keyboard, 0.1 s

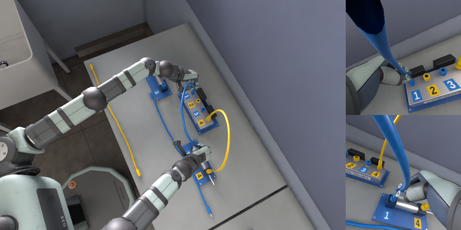R 148 904 159, -6 90 43, 98 -3 19, 2, tips 14 30 105, 20 41 105, 6 46 107, -8 34 52. L 138 907 425, 29 91 -31, -77 3 -64, 0, tips 13 -32 105, 21 -43 106, 4 -33 101, -8 -35 48. Base. Camera 1009, 4 95 31, 100 -5 0

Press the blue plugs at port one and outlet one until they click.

R> x2 thumb 0 2 -1 middle 0 -1 -1 L> thumb -1 4 2 index 1 -2 1 middle 1 -2 1 ring 0 0 2
